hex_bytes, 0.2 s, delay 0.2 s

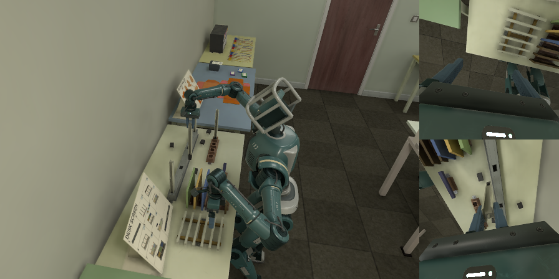R -68 1002 1528, 1 100 0, -99 1 16, 21. L 66 989 834, 0 100 0, 16 0 99, 110. Base. Camera 1342, 3 58 81, 100 -5 0

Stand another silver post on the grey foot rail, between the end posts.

8FF8A1880800800800FD6800800800800800800000800800800
